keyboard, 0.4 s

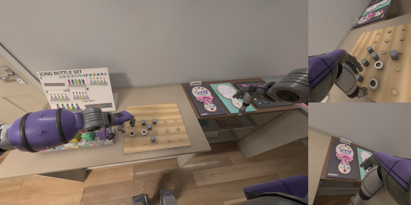R 394 368 312, 0 100 0, 34 0 94, 96, tips 15 -12 123, 21 106 124, 4 106 125, -13 107 122. L -143 507 269, 0 100 -1, -59 -1 -80, 43, tips 15 -18 124, 23 -76 125, 6 -76 125, -10 -40 66. Base. Camera 1429, 0 75 66, 100 0 0

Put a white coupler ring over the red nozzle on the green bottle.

L> d8 f27 s1 q5
